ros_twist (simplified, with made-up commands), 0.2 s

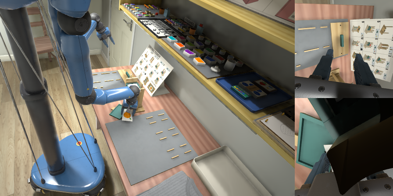R 397 -112 28, -2 14 -99, 92 -39 -7, 68. L 421 379 309, 53 0 -85, 82 -23 51, 46. Base. Camera -29 -920 954, 44 63 -64, 88 -44 17

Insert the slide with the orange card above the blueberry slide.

right_twist: {linear: {x: 0.001, y: 0.002, z: -0.001}, angular: {x: 0.00, y: 0.00, z: 0.00}}
right_gripper: {position: 0.068}
left_twist: {linear: {x: 0.000, y: 0.000, z: 0.000}, angular: {x: 0.00, y: 0.00, z: 0.00}}
left_gripper: {position: 0.046}
cmd_vel: {linear: {x: 0.000, y: 0.000}, angular: {z: 0.00}}
